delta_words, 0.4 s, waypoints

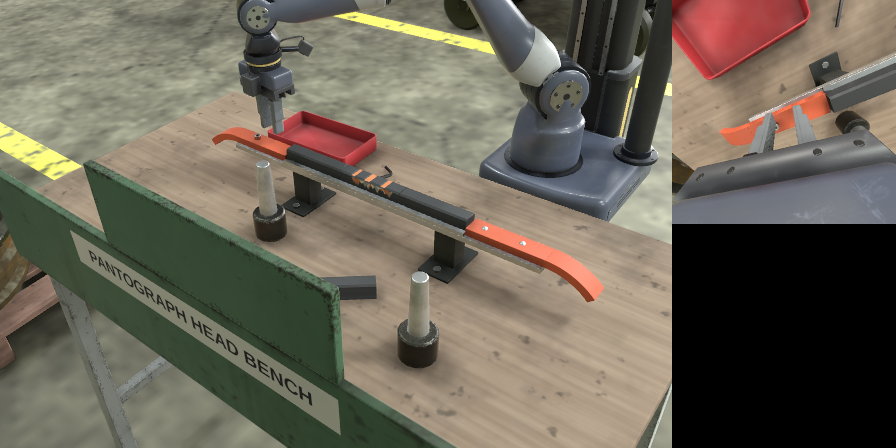R -156 613 1180, 1 100 0, 67 -1 -75, 28. Base. Camera 744, -3 59 81, 100 5 0

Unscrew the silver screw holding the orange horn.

R left 31 down 13 away 1 cw 24 B500500500
